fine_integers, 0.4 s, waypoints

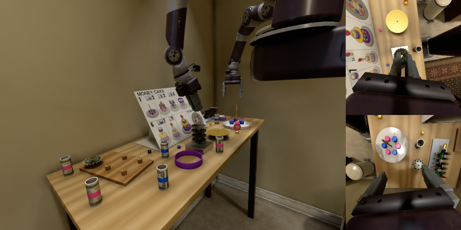R 405 -463 987, -3 24 -97, 99 16 1, 94. L 368 31 988, -14 -41 -90, -95 32 1, 15. Base. Camera 26 567 1097, 65 -73 -21, -76 -65 -7
40516,-46310,98653,-19097,-22486,-2392,9400,36800,3082,98820,16053,-22322,3616,1508,0,0,0

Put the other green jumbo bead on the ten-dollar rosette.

40521,-46307,98650,-19099,-22488,-2386,9400,36392,1982,98168,16044,-22316,3639,1117,5,-6,-2
